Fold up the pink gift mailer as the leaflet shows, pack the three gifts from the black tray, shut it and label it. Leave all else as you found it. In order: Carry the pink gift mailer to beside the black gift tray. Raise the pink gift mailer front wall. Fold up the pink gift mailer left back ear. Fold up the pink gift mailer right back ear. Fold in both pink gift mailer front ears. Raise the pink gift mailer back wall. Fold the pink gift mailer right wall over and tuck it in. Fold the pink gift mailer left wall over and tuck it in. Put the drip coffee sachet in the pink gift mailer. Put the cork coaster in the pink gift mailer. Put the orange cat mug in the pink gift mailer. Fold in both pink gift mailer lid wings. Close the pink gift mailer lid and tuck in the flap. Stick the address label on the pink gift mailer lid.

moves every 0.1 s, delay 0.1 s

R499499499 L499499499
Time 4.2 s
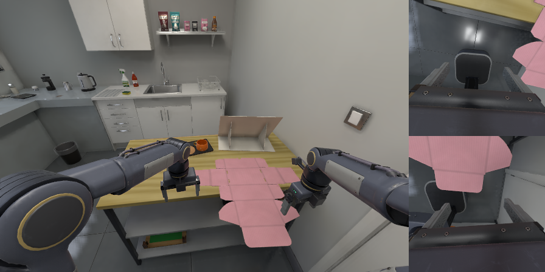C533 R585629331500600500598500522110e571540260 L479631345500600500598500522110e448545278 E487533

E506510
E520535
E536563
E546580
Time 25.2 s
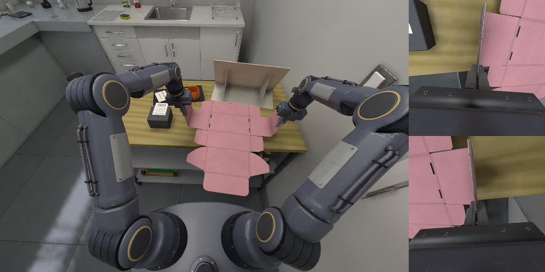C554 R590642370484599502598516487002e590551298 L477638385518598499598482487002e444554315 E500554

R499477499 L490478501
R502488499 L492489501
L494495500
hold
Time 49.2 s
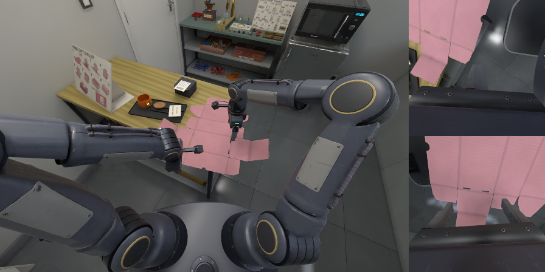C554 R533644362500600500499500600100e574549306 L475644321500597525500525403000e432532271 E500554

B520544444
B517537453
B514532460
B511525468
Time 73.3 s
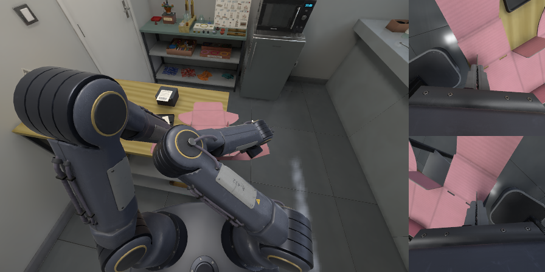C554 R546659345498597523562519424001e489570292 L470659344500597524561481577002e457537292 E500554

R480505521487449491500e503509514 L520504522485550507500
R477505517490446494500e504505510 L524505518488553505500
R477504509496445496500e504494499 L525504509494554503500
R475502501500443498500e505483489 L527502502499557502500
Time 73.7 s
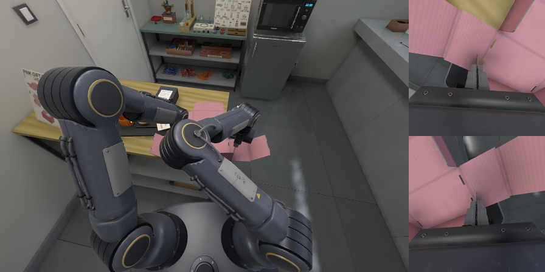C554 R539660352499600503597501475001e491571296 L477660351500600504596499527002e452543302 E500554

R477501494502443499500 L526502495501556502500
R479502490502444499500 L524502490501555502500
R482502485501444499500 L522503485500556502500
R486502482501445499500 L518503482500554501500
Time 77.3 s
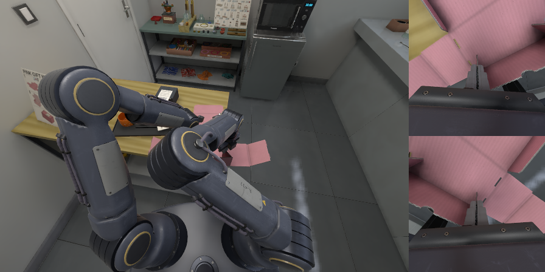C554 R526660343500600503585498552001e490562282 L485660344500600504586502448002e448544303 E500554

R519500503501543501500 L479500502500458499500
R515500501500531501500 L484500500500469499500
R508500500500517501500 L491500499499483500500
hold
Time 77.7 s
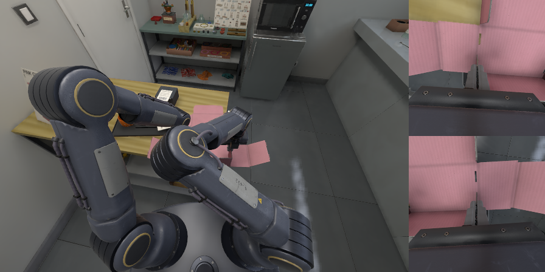C554 R533660345500600503600500498001e489567288 L478660345500600504600500502002e449542300 E500554

hold
L500500499500500500500
R500500499501500500500
hold
R500500499501500500533
L500501499
R501497501 L500502499
R502485510500500500500
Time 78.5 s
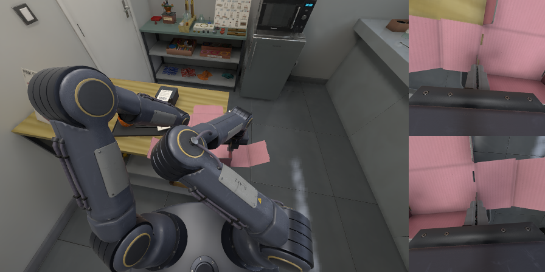C554 R533660345500600503600500497001e489567288 L477660345500600504600500504002e449542300 E500554

R503473521499500500500
R502480531496500500500
R501495538493500500500
R501503543490500500500
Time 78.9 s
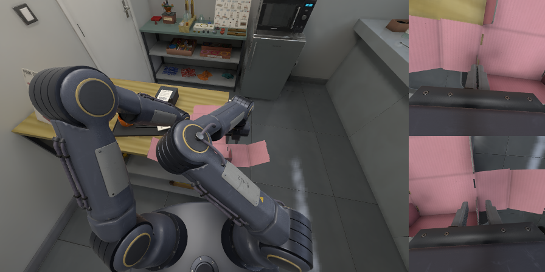C554 R534652353500600500600500497034e492567293 L477660345500600503600500503002e449542301 E500554

R501505545490500501500
R501506546491499501500
R501507544491499501500
R500509539490499501500
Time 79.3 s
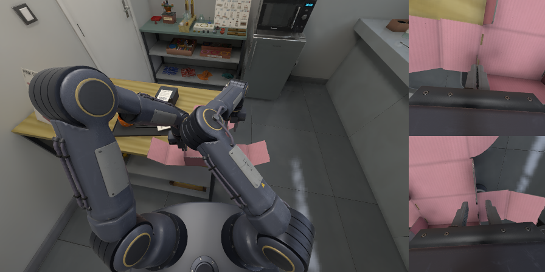C554 R534655375500599483600500497034e506580318 L477660345500600503600500503002e449542300 E500554

R500512531490500501500
R500517517488500501500
R499520502486500501500
R499519494488500501500
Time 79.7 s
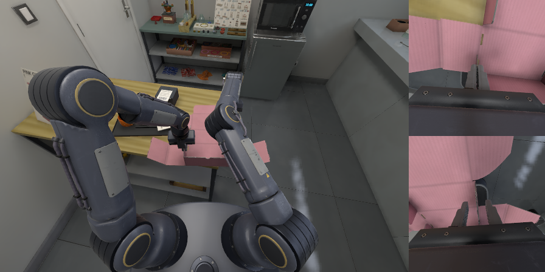C554 R534661386499594466600500497034e520595331 L477660345500600503600500503002e448542300 E500554

R500516492490500500500e511535510
R500514491492500500500e503542508
R499513491493500501500e502542505
R499506494496500501500
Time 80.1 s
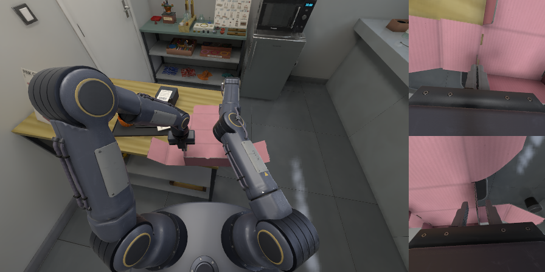C554 R534668383499588453600499497034e523607334 L477660345500600503600500503002e449542300 E500554

hold
hold
hold
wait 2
R501499499
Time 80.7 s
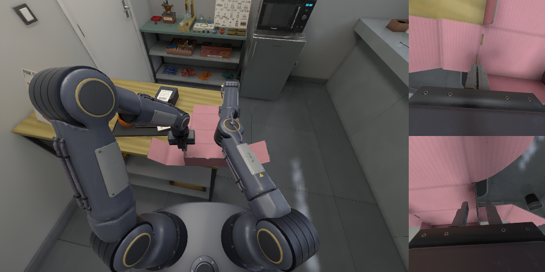C554 R534670382499587450600500498034e523612334 L477660345500600503600500503002e449542300 E500554

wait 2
R500499499
hold
R500497500501500500500
R501484507505500500500
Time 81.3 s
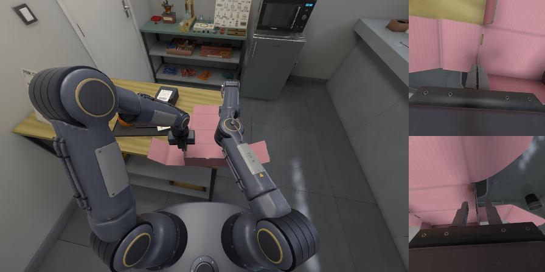C554 R534669382499587450600500497034e523612334 L477660345500600503600500503002e449542300 E500554

R504468513511500500500
R506466511515500499500
R505472503518500499500e464482483
R506476498519500499500
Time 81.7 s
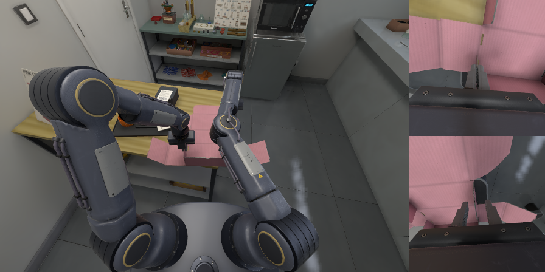C554 R536658387499594466600500497034e519604332 L477660345500600503600500503002e449542300 E500554

R507475496519500499500
R508475496518500499500
R507476496517500499500
R505483497512500499500
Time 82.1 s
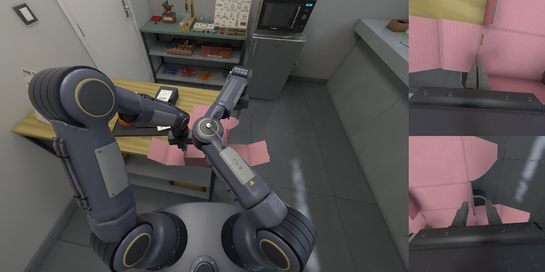C554 R539646386500600496600500497034e501596320 L477660345500600503600500503002e449542300 E500554

hold
R501500499500500500500
R500500499
hold
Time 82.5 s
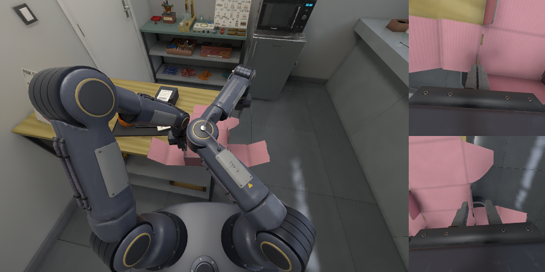C554 R539645385500600500600500497034e499595319 L477660345500600503600500503002e449542300 E500554

R500499500501499500500
R498499502502498501500
R496498504504496503500
R494496508507494505500
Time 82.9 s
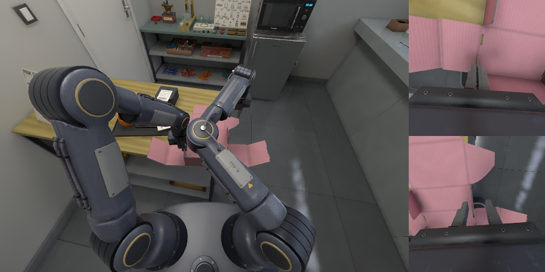C554 R539645386499600502600501500034e499595318 L477660345500600503600500503002e449542300 E500554

R492495511510492506500e500487496
R490493514513490506500e500482494
R487490517515489507500e500481493
R486488518517489507500e500479491
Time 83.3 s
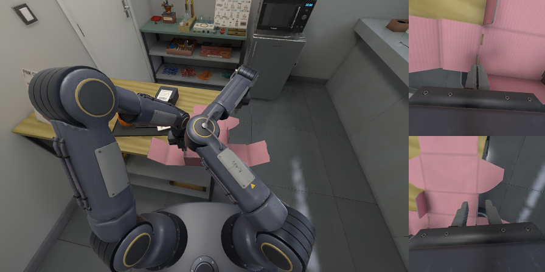C554 R535642392489598517599509514034e499590316 L477660345500600503600500503002e449542300 E500554

R485486519520489507500e500476489
R483483519522489506500e501475488
R483480518523489505500e502472485
R483479516524491504500e503470483
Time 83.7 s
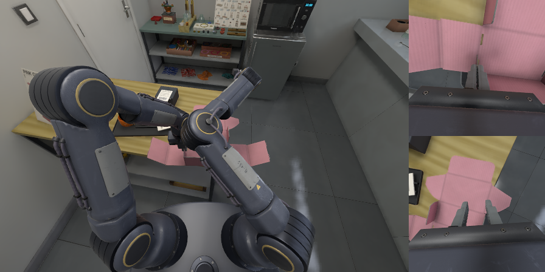C554 R527635402473585545593511536034e499576310 L477660345500600503600500503002e449542300 E500554

R485479513524493502500e504469481
R487481508523496499500e506469479
R490483503522498496500e508469478
R495485499519500493500e509471478
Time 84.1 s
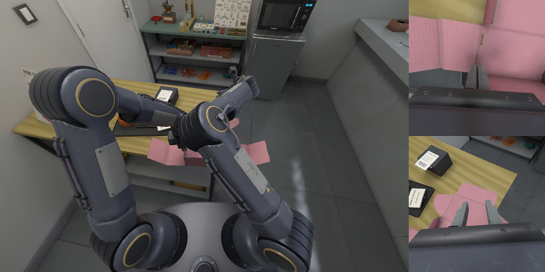C554 R521627406469565570590496544034e502563301 L477660345500600503600500503002e449542300 E500554

R505487497516503489500e509475480
R519490496514507485500e508481483
R534491496512510481500e506486487
R548491494509513477500e504491491
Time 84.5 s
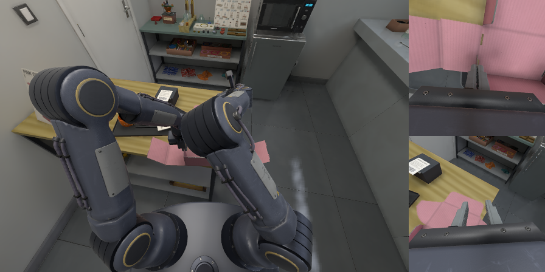C554 R528622405489553584589468532034e505554293 L477660345500600503600500503002e449542301 E500554

R559493491504515476500e502495495
R565500487499517476500e504497500
R561515483492520481500e511497508
R544536482485520491500
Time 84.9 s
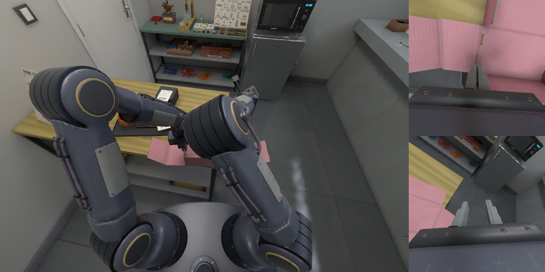C554 R551622401522550584580442513034e507552292 L477660345500600503600500503002e449542301 E500554

R518548487482516503500
R500546492484513509500
R491539492486512512500
R486531491486511513500
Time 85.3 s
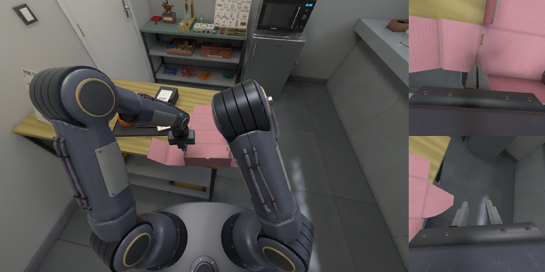C554 R557643395536572559587450507034e521550303 L477660345500600503600500503002e449542301 E500554

R483523490486510513500
R482516489487508513500
R481511488488507513500e532499510
R481505489489506512500e531500508
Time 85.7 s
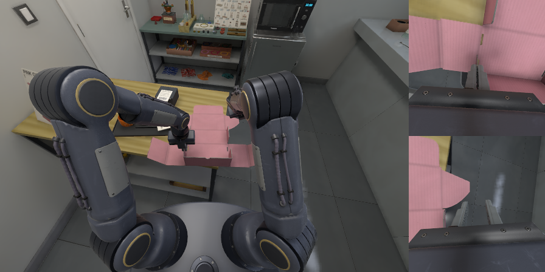C554 R549652391527588539595469503034e535549308 L477660345500600503600500503002e449542300 E500554

R481499490490505511500e530500507
R482495491491504511500e528500505
R484492492492504511500e524501504
R485490492492503510500e521501503
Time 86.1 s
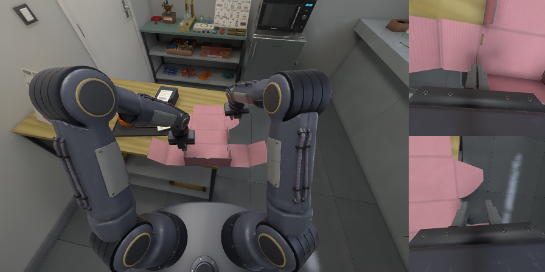C554 R541650387514596525599485500034e547549310 L477660345500600503600500503002e448542300 E500554

R488489493493502508500e518501502
R490489494495501507500e516501501
R492490495496501506500e513501500
R493491495497501505500e510501501
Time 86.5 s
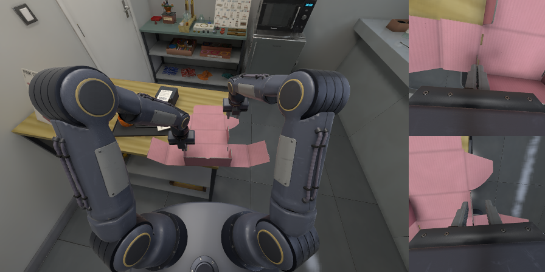C554 R537646385505598517600495498034e553549310 L477660345500600503600500503002e449542300 E500554

R495493496498500504500
R497495498499500502500
R499498499499500501500
R499499499
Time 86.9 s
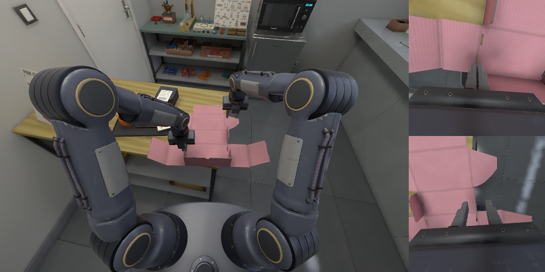C554 R535644384500599514600500498034e556549310 L477660345500600503600500503002e449542301 E500554

hold
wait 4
R500500498
hold
hold
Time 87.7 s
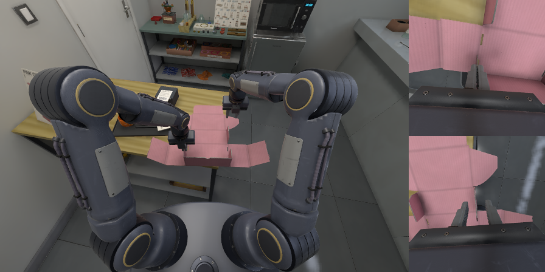C554 R535644384500599514600500498034e556549310 L477660345500600503600500503002e449542301 E500554

R499500500499500500500
R499509502493500500500
R498519504486500500500
R498524505482500500500
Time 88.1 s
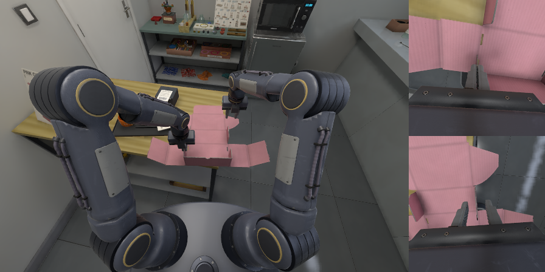C554 R535646385500600507600500498034e556551312 L477660345500600503600500503002e449542301 E500554

R497523504482500501500
R498523502483501501500
R499522500483501500500
R498523496483500500500
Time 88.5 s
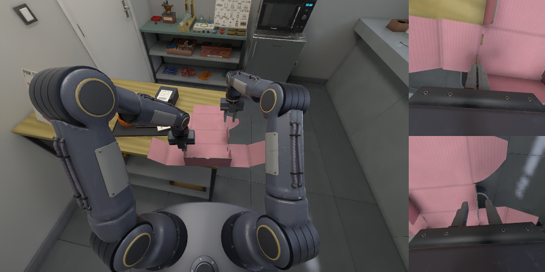C554 R534658387500597477600500497034e551573329 L477660345500600503600500503002e449542300 E500554

R498524493483500501500
R499524490482500501500
R500521488484500500500
R500513491490500500500
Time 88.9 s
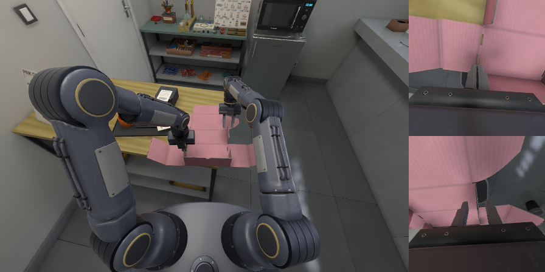C554 R534667384499589455600500497034e548588335 L477660345500600503600500503002e449542300 E500554

R500504496
hold
hold
R500502496499500500465
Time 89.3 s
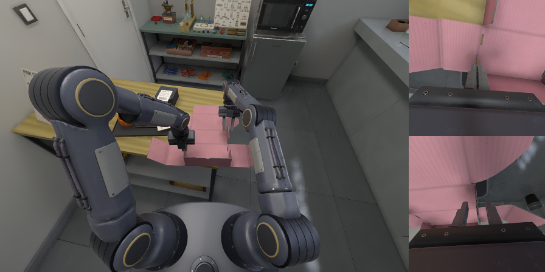C554 R534669382499587450600500497034e547596337 L477660345500600503600500503002e449542300 E500554

R501505493498500500500
R501504494
hold
hold
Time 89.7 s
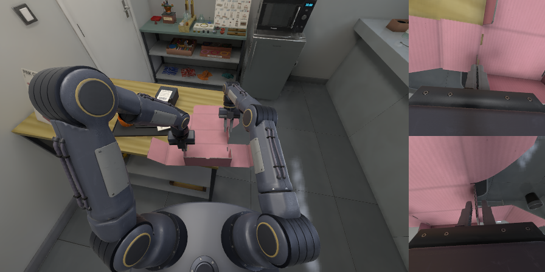C554 R534671381499586448600500497004e548596337 L477660345500600503600500503002e449542300 E500554

hold
hold
R501499499501500500500
R501496498506500499500
R501492496513500499500
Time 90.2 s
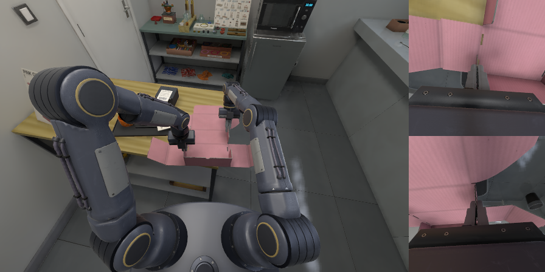C554 R534671381498586449600501497002e549592336 L477660345500600503600500503002e449542300 E500554

R501489494519500499500
R500488492523500499500
R500487490526500499500
R500487487529500499500
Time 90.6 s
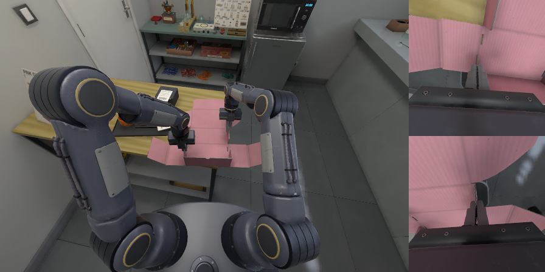C554 R534667379499596471600500497002e552573329 L477660345500600504600500503002e449542300 E500554

R501488485530500499500
R501489484530499499500
R500492485529499499500
R500494485527500499500
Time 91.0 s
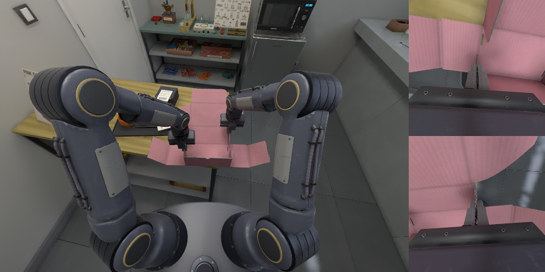C554 R534662373500599514600500497002e553550311 L477660345500600504600500503002e449542301 E500554

R500497485524500499500 L499502498
R500499485522500499500
R499500486519500499500
R499501488517500499500
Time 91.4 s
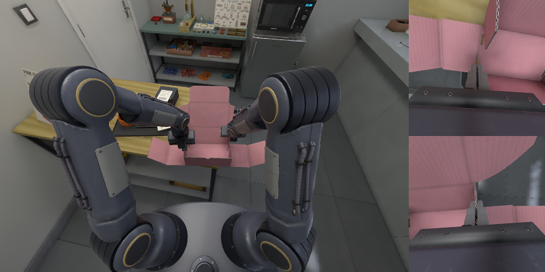C554 R534660366501585553600500497002e525543295 L477660345500600504600500504002e449542301 E500554

R499502489516499499500
R499502489516499499500
R499503490516500499500
R500503491515500499500
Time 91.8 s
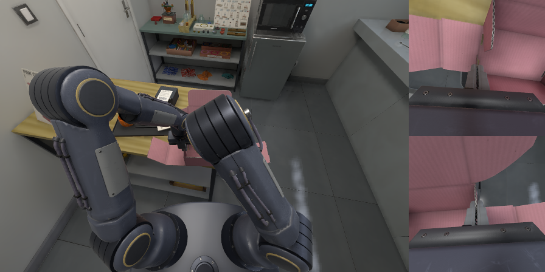C554 R533660361502569572600500497002e499556288 L477660345500600503600500503002e449542301 E500554

R500503492514500500500
R500504493513500500500e466543498
R501503494510500499500e475535498
R501502497505500500500e489517500
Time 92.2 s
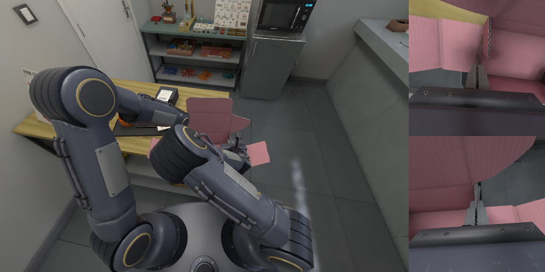C554 R533661358502555583600500498002e487569287 L477660345500600503600500504002e449542301 E500554

R501502499502500500500
hold
L500502499500500500538
hold
hold
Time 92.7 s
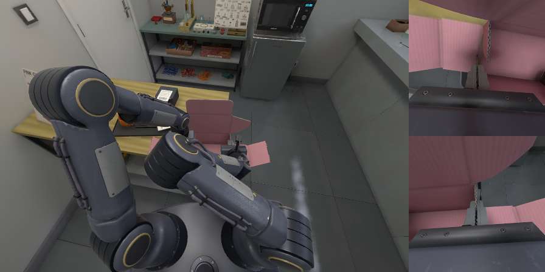C554 R534661357502553585600500498002e485571287 L477660345500600503600500504002e449542301 E500554

hold
hold
hold
hold
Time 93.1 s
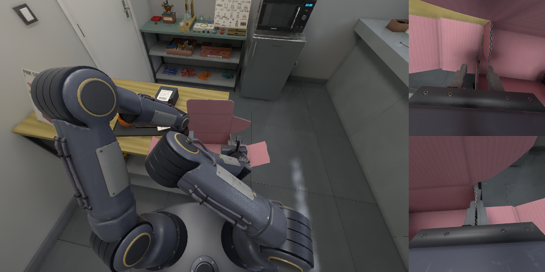C554 R534661357501552585600501498002e485571287 L477661345500600503600500504040e449542301 E500554

Le494502502
L501499499e485504505
Le479507508
Le478508508
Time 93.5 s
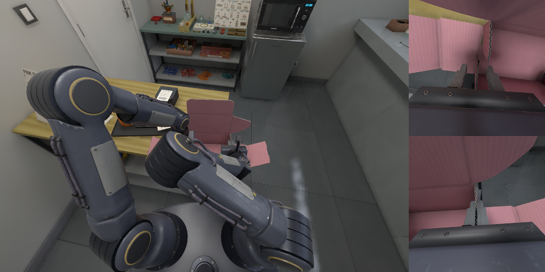C554 R534661357501552585600501498002e485571287 L477661345500600503600500503040e444544303 E500554

Le477510508
Le478511509
Le478511509
Le478513509
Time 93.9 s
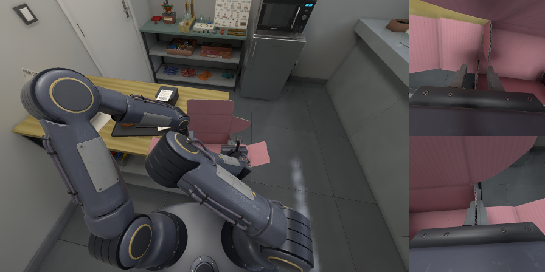C554 R534661357502552585600501498002e485572287 L477661345500600503600500504040e434548306 E500554

Le477515509
L500500500501500500500e480515508
L501505503508501501500e492506503
L502509507517502501500e507495497
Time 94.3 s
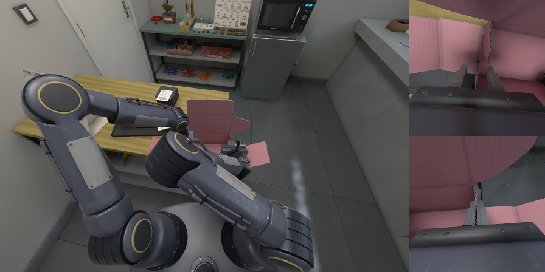C554 R534661357501552585600501498002e486571287 L477661346500600505600500504040e427553309 E500554

L503511509522503500500e515491496
L502510509522503500500e518493500
L502510508520503500500e519498505
L503509508520503500460e515504510
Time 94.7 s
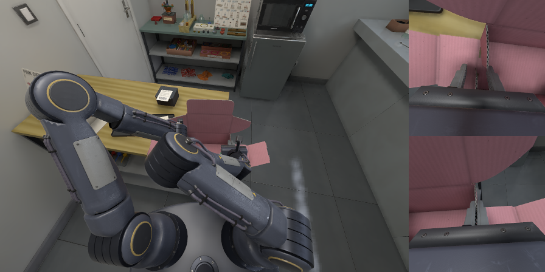C554 R534661357502552585600501498002e485572287 L478667350500592538600500499040e434550309 E500554

L503506505514502500500e509507510
L503501502507501499500e503504505
hold
hold
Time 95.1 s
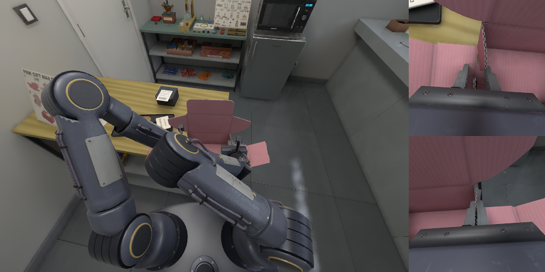C554 R534661357502552585600501498002e485572287 L479668351502587550600500497017e436552311 E500554

hold
R500502500
hold
hold
R500499500 L500497500
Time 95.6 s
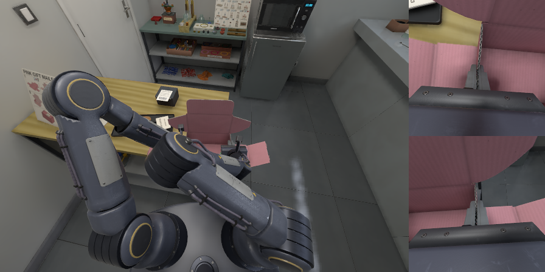C554 R534661357502552585600501498002e485571287 L478668351501587550600501497002e436552312 E500554

R498496501 L499496500
R489496506501499499500 L490497503500499499500
R479498511 L480498507499498499500
R473500514500498500500 L474499510499498500500
